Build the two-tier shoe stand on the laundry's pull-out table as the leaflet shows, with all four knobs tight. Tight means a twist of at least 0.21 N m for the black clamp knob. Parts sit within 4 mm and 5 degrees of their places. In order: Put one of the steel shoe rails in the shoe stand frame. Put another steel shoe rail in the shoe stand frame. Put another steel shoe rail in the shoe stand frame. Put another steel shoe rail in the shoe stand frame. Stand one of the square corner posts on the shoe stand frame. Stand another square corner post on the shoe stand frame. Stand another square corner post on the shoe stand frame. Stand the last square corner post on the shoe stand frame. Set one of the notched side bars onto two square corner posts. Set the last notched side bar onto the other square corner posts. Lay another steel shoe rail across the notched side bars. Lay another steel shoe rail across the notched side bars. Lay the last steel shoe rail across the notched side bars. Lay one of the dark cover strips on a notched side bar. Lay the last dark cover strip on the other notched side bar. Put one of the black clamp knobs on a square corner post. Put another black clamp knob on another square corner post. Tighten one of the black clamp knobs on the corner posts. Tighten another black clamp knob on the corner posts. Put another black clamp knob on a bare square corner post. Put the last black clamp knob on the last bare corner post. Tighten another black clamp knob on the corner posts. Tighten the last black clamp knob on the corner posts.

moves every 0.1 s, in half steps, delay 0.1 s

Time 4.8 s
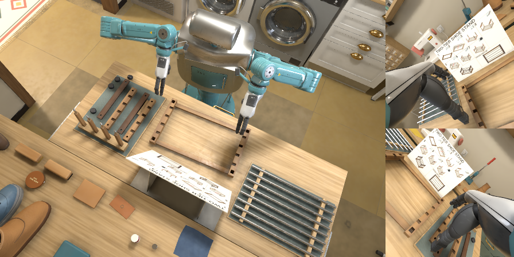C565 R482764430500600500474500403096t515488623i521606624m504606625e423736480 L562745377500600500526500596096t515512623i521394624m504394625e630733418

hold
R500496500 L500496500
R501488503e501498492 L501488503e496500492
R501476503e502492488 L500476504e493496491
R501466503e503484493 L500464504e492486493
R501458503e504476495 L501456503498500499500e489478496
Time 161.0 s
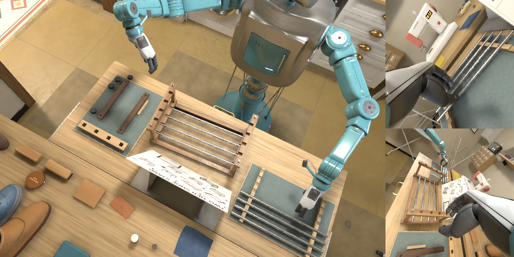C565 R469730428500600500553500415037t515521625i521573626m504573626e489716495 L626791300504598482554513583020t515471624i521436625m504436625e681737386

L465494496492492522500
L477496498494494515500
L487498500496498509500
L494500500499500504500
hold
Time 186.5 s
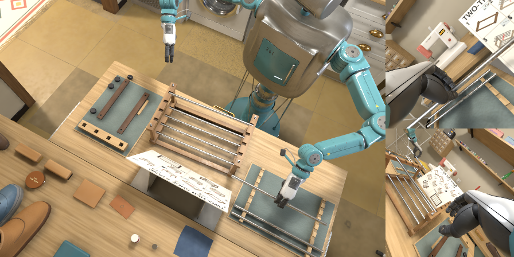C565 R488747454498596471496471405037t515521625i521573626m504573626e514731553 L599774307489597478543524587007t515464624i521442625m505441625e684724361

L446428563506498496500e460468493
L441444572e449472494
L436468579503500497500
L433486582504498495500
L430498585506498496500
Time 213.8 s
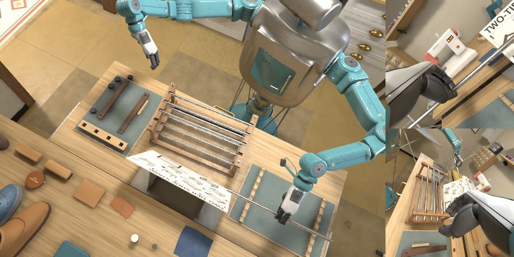C565 R470730433500600500553500415037t515521625i521573626m504573626e499717491 L591759291490596474542528586007t515461624i521440625m504439625e678714347

L426500583e441490493
L427500581e436490495
L425500581501498498500e426490498
L427500581
L426500583
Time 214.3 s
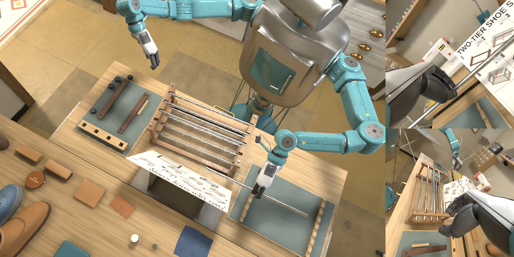C565 R470730433500600500553500415037t515521625i521573626m504573626e499717491 L572759312491596473541528587007t515461624i521440625m504439625e662712345

L426500583
L427502581501498498500e413496516
L427502581e410490524
L427504581
L427504581
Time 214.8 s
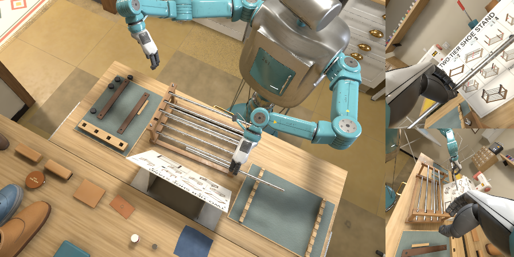C565 R470729433500600500553500415037t515521625i521573626m504573626e499717491 L551759336492596474540527587007t515461624i521440625m504439625e635711350

L427508581498498499500
L427508581e411504550
L426508583e412504557
L428506582e419506561
L429508580500498500500e423508569
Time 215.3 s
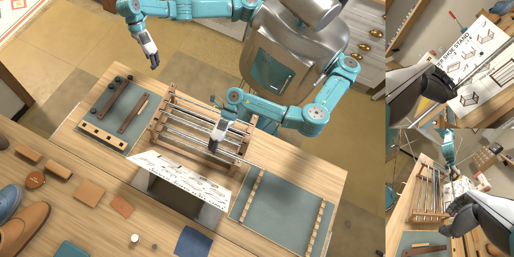C565 R470730433500600500553500415037t515521625i521573626m504573626e499717491 L531761357493596473539528588007t515461624i521440625m504439625e612713364

L438506569e435516565
L452506554e450524554
L470508534e470526534
L488518515e485528516
L497518503e497524503
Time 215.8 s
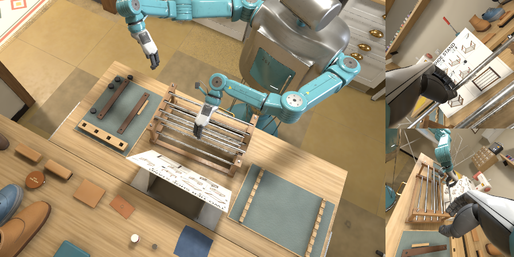C565 R470730433500600500553500415037t515521625i521573626m504573626e499717491 L521763370494596473538528588007t515461624i521440625m504439625e601717375

L500512500e501520498
Le501512498
hold
hold
hold
L499506502499498497500
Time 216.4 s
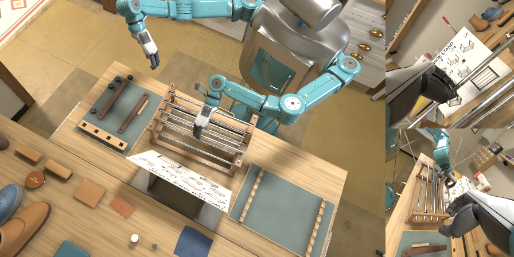C565 R470730433500600500553500415037t515521625i521573626m504573626e499717491 L521765370493596473539528588007t515461624i521440625m504439625e601722376

L499512502500498496500
L499518504
L499522502
L496518500
L493508502
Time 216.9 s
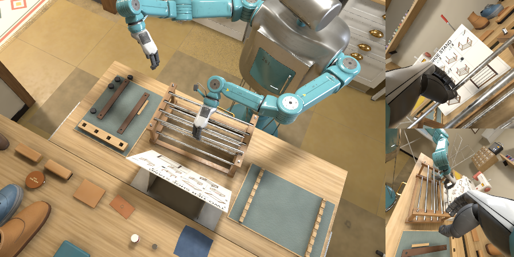C565 R470730433500600500553500415037t515521625i521573626m504573626e499717491 L520769370496596472538527588007t515461624i521440625m504439625e600723377

L492500504
hold
hold
hold
L503506499500500504500
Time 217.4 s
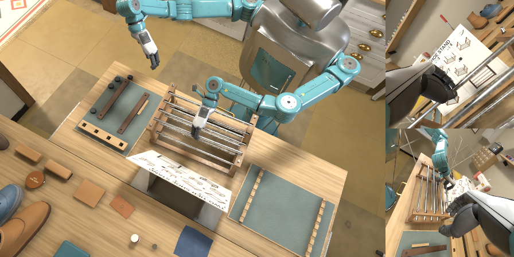C565 R470730433500600500553500415037t515521625i521573626m504573626e499717491 L519770371495596472538527588007t515461624i521440625m504439625e599724378

L504510500502498507500
L506514500502498507500
L505514498502500505500t501492497i500506498
L503510497t500497499i500502499m500501499
Lt500501500i500499500m500499500
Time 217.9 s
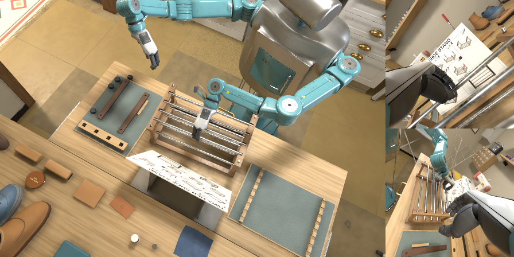C565 R470730433500600500553500415037t515521625i521573626m504573626e499717491 L520773370491596474537528589007t515462624i521440625m504439625e601726376

Lt500501500i500498500m500498500
Lt500501500i500498500m500498500
Lt500502500i500497500m500497500
Lt500503500i500497500m500497500
Li500499500m500499500
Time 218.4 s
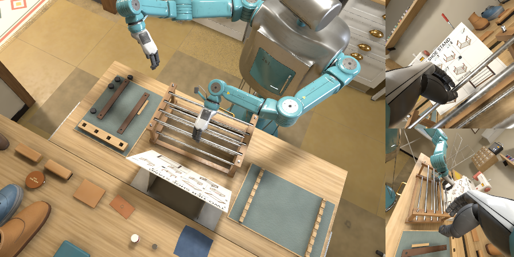C565 R470730433500600500553500415037t515521625i521573626m504573626e499717491 L520773370491596474537528589012t515464624i521437625m504437625e601726376

L499490502t500504500
L499468502t500504500
L500456500
L501458498
L500466500
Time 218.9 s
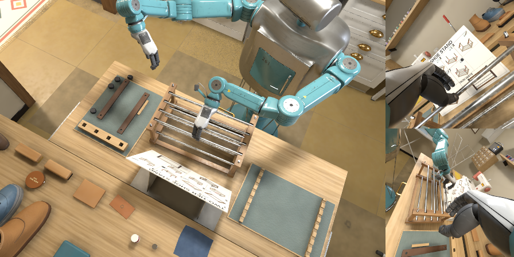C565 R470730433500600500553500415037t515521625i521573626m504573626e499717491 L520766370491596474537528589019t515470624i521436625m504436625e601723376

L500472500t500501500
L500480500
hold
L500498500
hold
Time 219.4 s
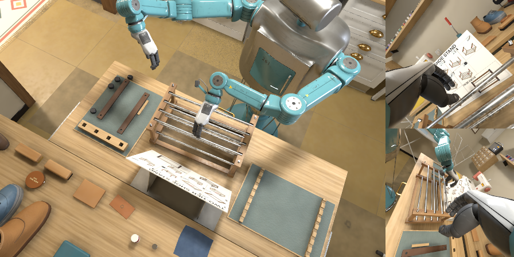C565 R470730433500600500553500415037t515521625i521573626m504573626e499717491 L520761370491596474537528589020t515471624i521436625m504436625e601721375

hold
B501497503
B505488514
B512475528
B518463541
B522454551
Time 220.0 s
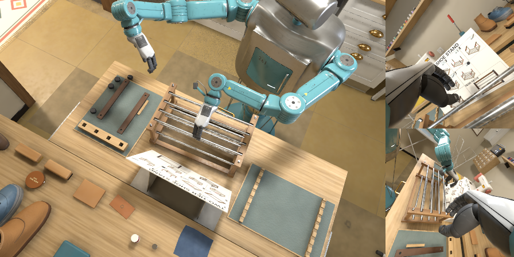C565 R464729424500600500559500420037t515521625i521573626m504573626e488717485 L518761366493596473530528591020t515471624i521436625m504436625e598721377

B525449557
B527447560
B526448558
B523453553
B519462544
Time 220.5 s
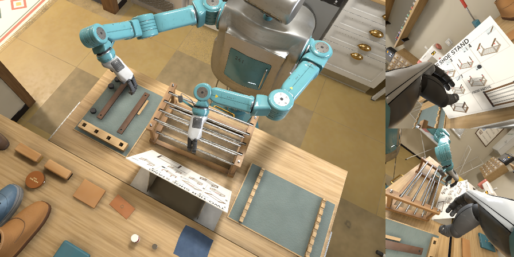C565 R448730399500600500574500433037t515521625i521573626m504573626e463717466 L513761353498596472511528595020t515471624i521436625m504436625e591721380

B514473532
B508485518
hold
hold
hold
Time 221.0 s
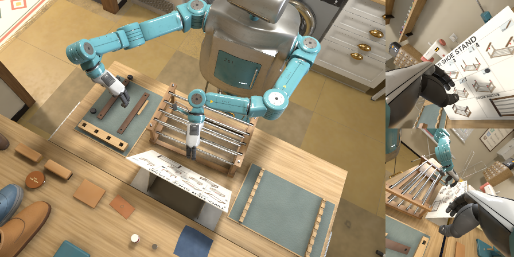C565 R444730388500600500580500439037t515521625i521573626m504573626e450717452 L513761347501596472503528596020t515471624i521436625m504436625e587721380

hold
hold
hold
hold
L527496497500508500500
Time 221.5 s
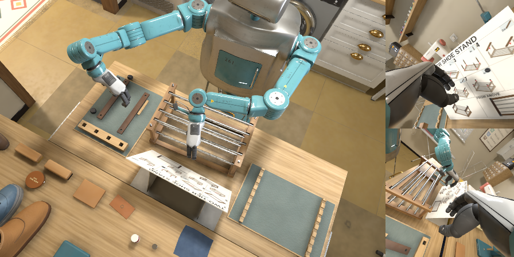C565 R444730388500600500580500439037t515521625i521573626m504573626e451717453 L513761347501596472503528596020t515471624i521436625m504436625e587721380

L554492493500516500500
L581488488500524500500
L597486487500530500500e631490453
L606484486500532500500e649488462
L607484487502534501500e651490478
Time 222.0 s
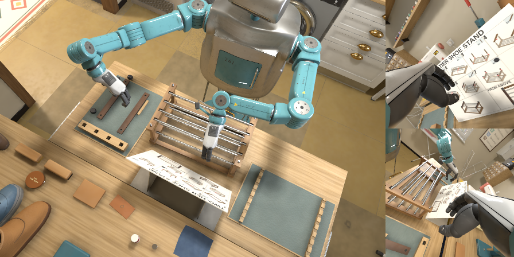C565 R444730388500600500580500439037t515521625i521573626m504573626e451717453 L533758344494596472524529593020t515471624i521436625m504436625e615719369

L607486487502534501500e654494494
L606484486500534500500e650496510
L606486486500532500500e651496525
L606484484502532501500
L608484485502534501500
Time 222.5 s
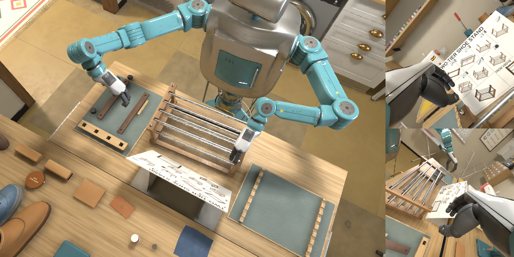C565 R444730388500600500580500439037t515521625i521573626m504573626e451717453 L558755341486596475548529583020t515471624i521436625m504436625e646718371

L606484486500534500500
L606486486500532500500
L606486486503532499500
L606486484503534499500
L604484484500534500500
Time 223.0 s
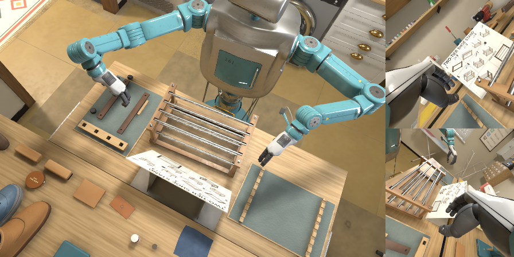C565 R444730388500600500580500439037t515521625i521573626m504573626e451717453 L588750338479596482573528563020t515471624i521436625m504436625e682718391

L597486485499532502500
L588488488499528502500
L567490491500522500500
L545492494500516500500
L522498498
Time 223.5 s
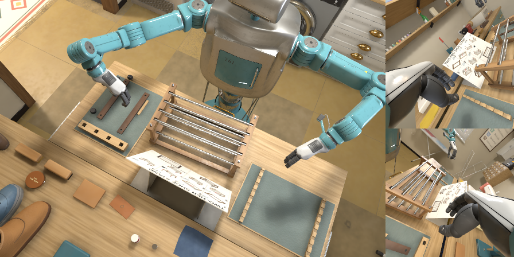C565 R444730388500600500580500439037t515521625i521573626m504573626e451717453 L608747335473595486584530545020t515471624i521436625m504436625e691719402

hold
hold
hold
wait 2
R498508499
R496528500500498500500
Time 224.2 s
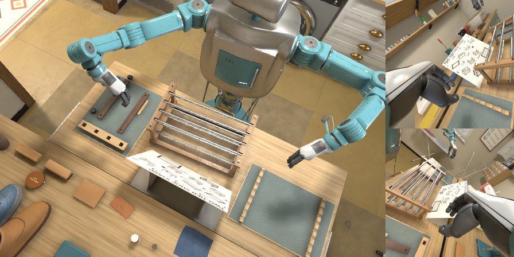C565 R444730388500600500580500439037t515521625i521573626m504573626e451717453 L609747335473595486584530544020t515471624i521436625m504436625e691719402

R490554505498496499500
R484582509498494499500
R482606514498494499500e484554537
R483624523499492497500e484560547
R485636535499492497500e486564555
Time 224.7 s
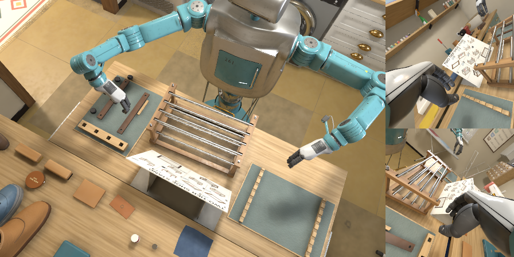C565 R440753391501600499583499444037t515521625i521573626m504573626e447730460 L609747335473595486584530544020t515471624i521436625m504436625e691719402

R489640545500492500500e489564562
R494638555499490502500e491556569
R498628561500490500500e495546571
R501614565502492501500e497536565
R505596560502492501500e500526558
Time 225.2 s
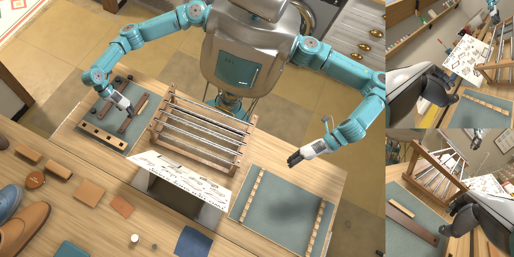C565 R439785403500600499586499450037t515521625i521573626m504573626e446742474 L609747335473595486584530544020t515471624i521436625m504436625e691719402

R506576552502492501500e499516547
R506554541
R503532525
R500512511500498500500 L500498500500502500500
R501502503
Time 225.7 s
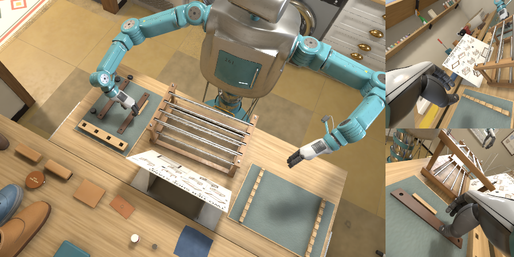C565 R440800414500600500589500454037t515521625i521573626m504573626e446746486 L609747335473595486585530544020t515471624i521436625m504436625e691719402

hold
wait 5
R502500501
hold
hold
hold
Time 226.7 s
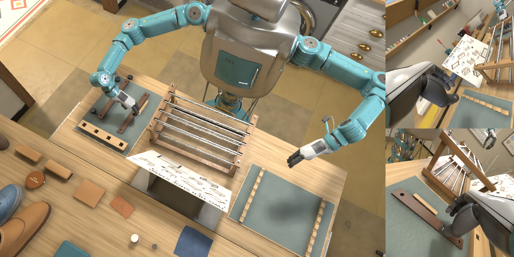C565 R441800414500600500589500454037t515521625i521573626m504573626e446746486 L609747335473595486585530544020t515471624i521436625m504436625e691719402

hold
R498502499
R498512499
R500520500
R500516500
R500506500
R500502500
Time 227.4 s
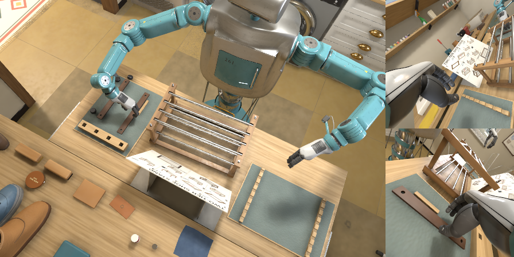C565 R440803414500600500589500454037t515521625i521573626m504573626e446747485 L609747335473595486585530544020t515471624i521436625m504436625e691719402

hold
hold
R501522498
R503540499501502498500
R502538501
R500524500
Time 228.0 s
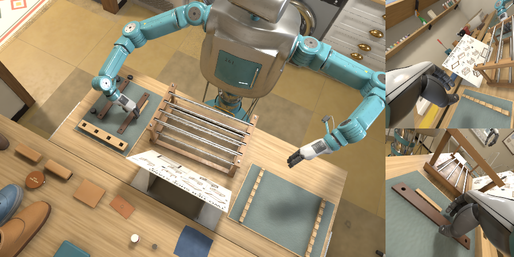C565 R441808414501600500589500453037t515521625i521573626m504573626e447749484 L609747335473595486585530544020t515471624i521436625m504436625e691719402

R500516500
R500514500t500505500i500495500m500496500
R500510500t500507500i500493500m500494500
Rt500507500i500492500m500494500
Rt500507499i500492499m500494499
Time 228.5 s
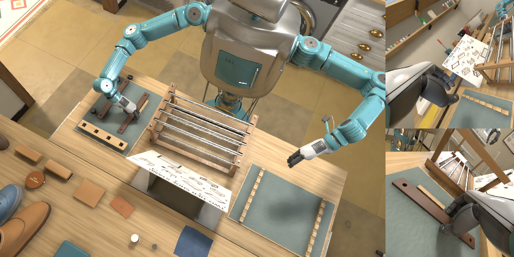C565 R441811414500600500588500453029t515524625i521568626m504568626e448751484 L609747335473595486585530544020t515471624i521436625m504436625e691719402

Rt500508499i500491499m500494499
Rt500503499i500497499m500494500
Rt501508498i500495498m500499499
Rt501515496i499492497m500498498
R500500500t502520495i499489497m500497498
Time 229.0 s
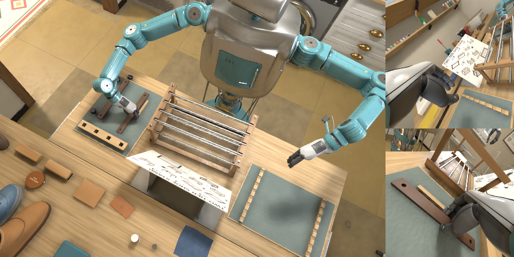C565 R440811414500600500588500453024t515525625i521563625m504564625e448751484 L609747335473595486585530544020t515471624i521436625m504436625e691719402

R501492498
R501482498m500496499
R500470500t501517495m500495498
R510460497t501513496i500490497m500496499
R525446490500498500500t502514496i500490497
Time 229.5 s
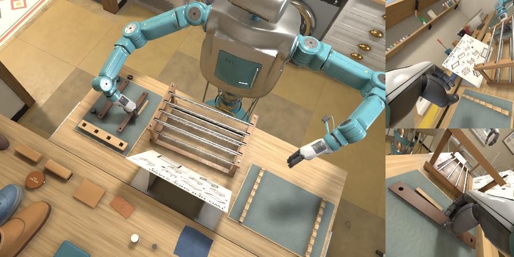C565 R441806414500600500588500453015t514531624i521561625m504562624e447749485 L609747335473595486585530544020t515471624i521436625m504436625e691719402

R540430485t503514496
R550416480
R555408478
R558404477500498500500
R558404477t504515495i499492497e494474483
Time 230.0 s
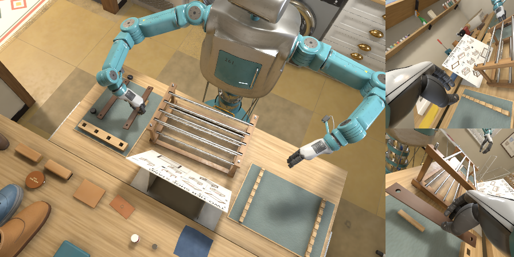C565 R454784409500600500589500455015t514531624i522560625m504562624e445743485 L609747335473595486585530544020t515471624i521436625m504436625e691719402

R560404478
R560406478501498498500
R560408476
R568416472
R580432468
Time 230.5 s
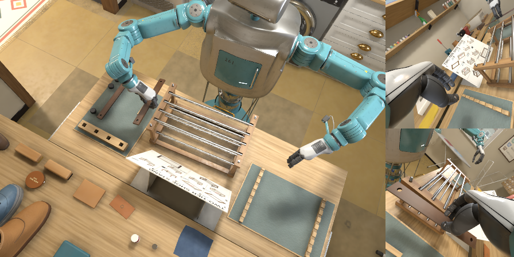C565 R470760402500600501590500456015t514531624i521560625m504562624e445738475 L609747335473595486585530544020t515471624i521436625m504436625e691719402

R593454464499498497500
R600478461
R605496460500498500500
R605506458500498500500t505515495e528502436
R605508458e535506434
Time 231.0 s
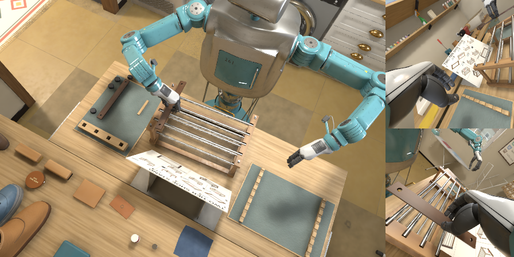C565 R494754393500600501590500457015t515531624i521560625m504562624e449738461 L609747335473595486585530544020t515471624i521436625m504436625e691719402

R605508460e540508434
R607508461498498499500e546506434
R605508458
R605508458
R605508458
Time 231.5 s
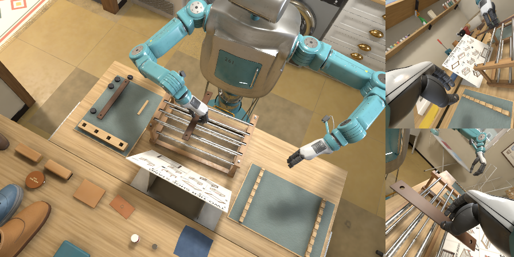C565 R521756382500600501591500458015t516531624i521561625m504562624e460739443 L609747335473595486585530544020t515471624i521436625m504436625e691718402

R605508458498498499500
R605508458
R607508459
R607508461500498500500
R603508460
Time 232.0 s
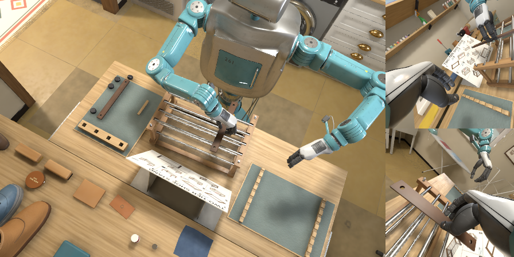C565 R549758372500600501591500459015t516531624i521561625m504562624e479739427 L609747335473595486585530544020t515471624i521436625m504436625e691718402

R598506460498498499500
R583506467e566480472
R560506476e544472480
R533508485e521478491
R513516494e503492497
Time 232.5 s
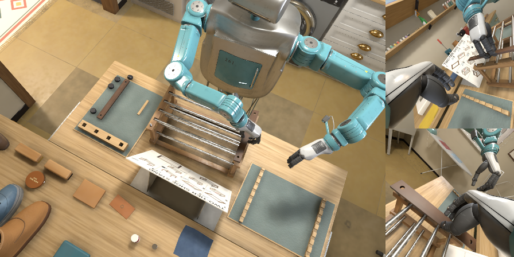C565 R571760363500600500592500460016t516531624i521561625m504562624e498733418 L609747335473595486585530544020t515471624i521436625m504436625e691719402

R503518499e493498502
R498512499e491494501
Re494492500
hold
hold
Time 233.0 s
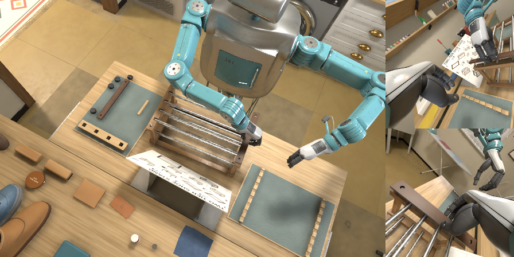C565 R572763363500600500592500460016t516531624i521561625m504562624e498731417 L609747335473595486585530544020t515471624i521436625m504436625e691719402

hold
R503496499504500506500e510478495
R505494498510500512500e525458490
R508492496514500518500t502516495m500498500e538446489
R508492495514500518500e550448487
R506490496513500518500e545456494
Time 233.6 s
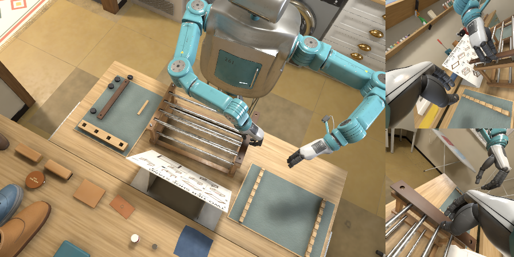C565 R572762363492600506591509461016t516531624i521561625m504562625e502724416 L609747335473595486585530544020t515471624i521436625m504436625e691719402

R503492497508500514500e536468496
R503500499504500508500e520482499
R502508501
R500508500e501494498
Re498490499
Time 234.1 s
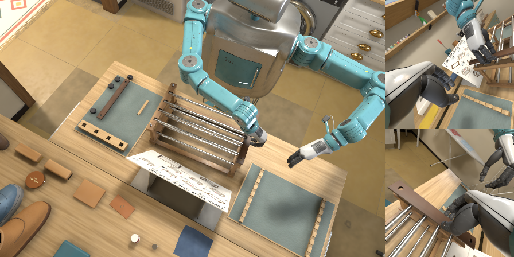C565 R573762362483598513590521462016t515531624i521561625m504562625e510717415 L609747335473595486585530544020t515471624i521436625m504436625e691719402

hold
R500500500
hold
hold
R500506500500504500500
R500514500499508502500
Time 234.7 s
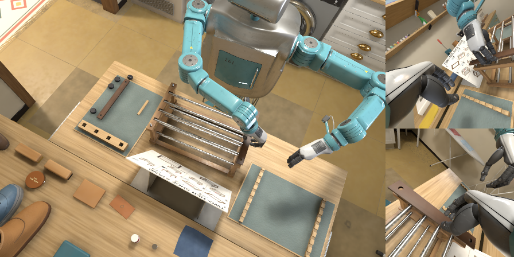C565 R573762362483598513590521462016t515531624i521561625m504562625e510716415 L609747335473595486585530544020t515471624i521436625m504436625e691719402

R500518500
R500520500
hold
R500506500
hold
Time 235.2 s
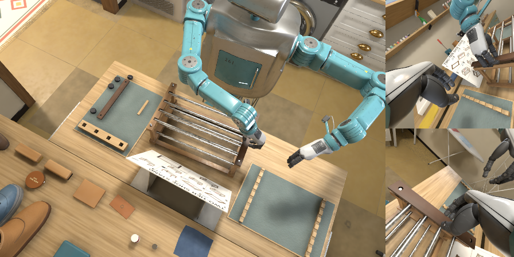C565 R573766362482598513588521458016t515531624i521561625m504562625e509718415 L609747335473595486585530544020t515471624i521436625m504436625e691719402

hold
hold
R502508501
R504518501t503512497i499493498
Rt501504499i500498499m500499499
R500506500t500499500i500501500m500501500
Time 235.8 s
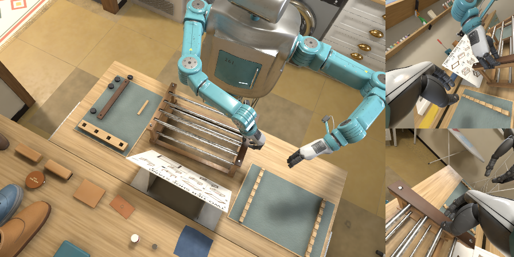C565 R573769362482598513588521458016t515531624i521561625m504562625e509719415 L609747335473595486585530544020t515471624i521436625m504436625e691719402

Rt500499500i500502500m500502500
Rt500498500i500502500m500503500
Rt500497500i500503500m500503500
Rt500494500i500506500m500506500
Rt500493500i500509500m500507500
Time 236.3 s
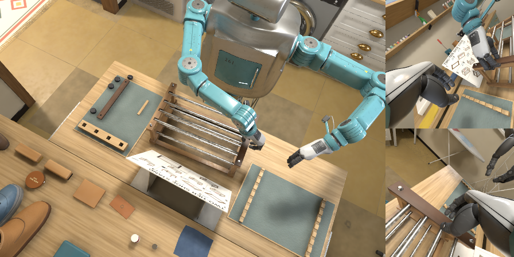C565 R573769362482598513588521458022t515528624i521564625m504566625e509720415 L609747335473595486585530544020t515471624i521436625m504436625e691719402

Rt500494500m500506500
hold
hold
R500478500
R500458500
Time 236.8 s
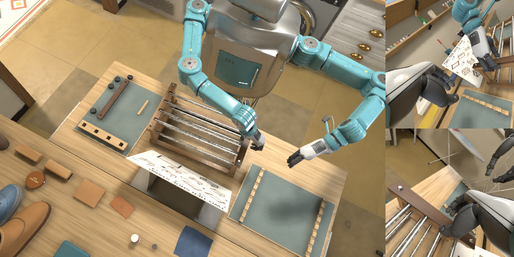C565 R573767362482598513588521458036t515521624i521572625m504573625e509719415 L609747335473595487585530544020t515471624i521436625m504436625e691719402

R502450501
R499456502
R500464500e504474501
R500470500e506470500
R500482500e501480503
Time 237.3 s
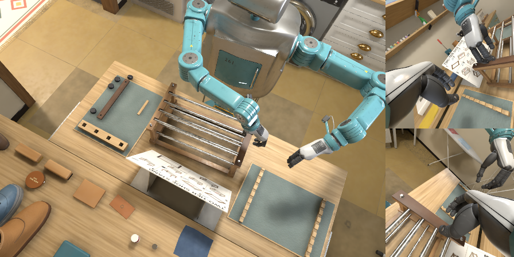C565 R573757362482598513588521458037t515521624i521572625m504573625e510714415 L609747335473595486585530544020t515471624i521436625m504436625e691719402

hold
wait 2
Rt500499501i499502501m500499500
Rt500492502i499510502m500491496
Rt500481502i497519502m501479480
Rt500473499i495527498m502473461
